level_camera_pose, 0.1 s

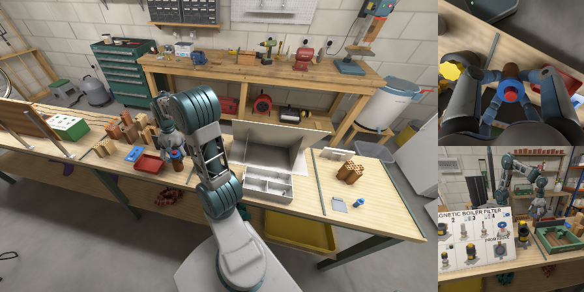R -215 604 541, 0 100 0, -83 0 56, 52, tips 0 -35 157, 35 0 158, 0 36 157, -36 0 158. Base. Camera 712, 0 71 71, 100 0 0
R446651385500600500417500556052t500500500i500500500m500500500r500500500 B500500500

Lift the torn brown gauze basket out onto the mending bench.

R446651385500600500417500556070t500489500i511500500m500510500r490500500
